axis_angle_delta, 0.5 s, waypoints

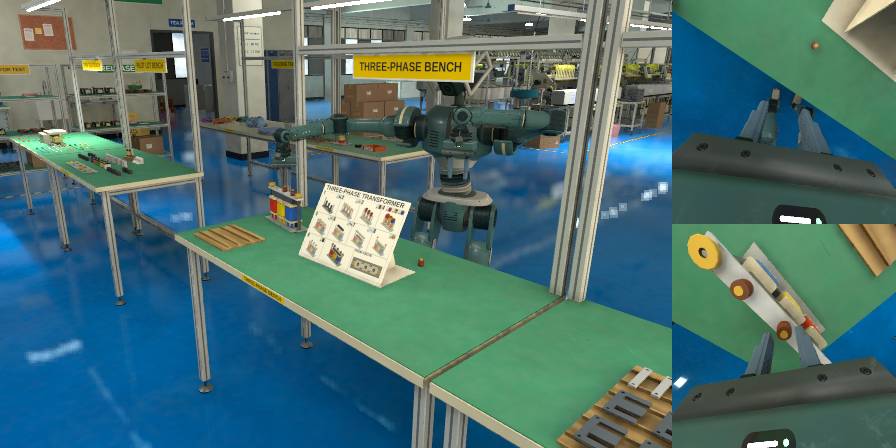R 345 -675 995, -1 0 -100, 53 -85 0, 31. L 421 123 1124, 0 0 -100, 0 -100 0, 43. Base. Camera 2178 600 1506, -83 -46 -30, -48 88 0

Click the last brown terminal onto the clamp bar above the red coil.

right position: 4.8 18.9 1.6; rotation: 0.02 0.00 1.00 19.0; gripper: 4.1
left position: 0.0 0.0 0.0
base: 0.0 0.0 0.0
